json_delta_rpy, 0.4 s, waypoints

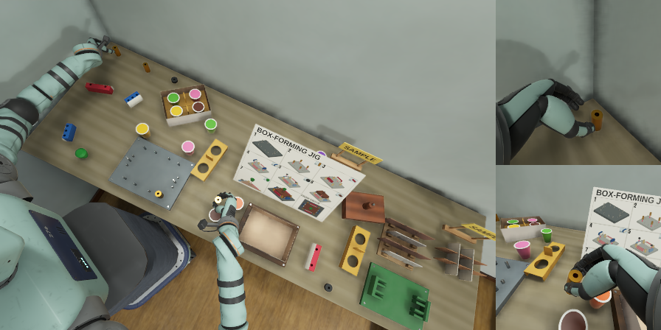R 461 -112 128, -12 60 -79, 98 19 0, 14, tips 13 24 104, 18 50 105, 4 52 105. L 517 695 67, 61 16 -78, 25 -97 0, 34, tips 12 -16 105, 18 -63 105, 4 -63 106. Base. Camera 376 -224 964, 28 16 -95, 75 -65 11

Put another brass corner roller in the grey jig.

{"right": {"position": {"x": -0.1, "y": -0.2, "z": 0.2}, "grip": 0.00, "thumb": {"thumb_x": 1.8, "thumb_y": 15.2, "thumb_z": -4.3}, "index": {"index_x": -1.0, "index_y": -9.1, "index_z": -3.8}, "middle": {"middle_x": -0.2, "middle_y": -5.7, "middle_z": -2.3}}, "left": {"position": {"x": 26.8, "y": 9.8, "z": -34.9}, "rotation": {"roll": 0.0, "pitch": 0.0, "yaw": 0.9}, "grip": 0.42, "thumb": {"thumb_x": 0.1, "thumb_y": 0.3, "thumb_z": 0.0}, "index": {"index_x": 0.0, "index_y": 0.5, "index_z": 0.7}, "middle": {"middle_x": 0.0, "middle_y": -0.1, "middle_z": 0.0}}, "base": {"forward": 0.0, "left": -0.2, "turn_left": 0.0}}
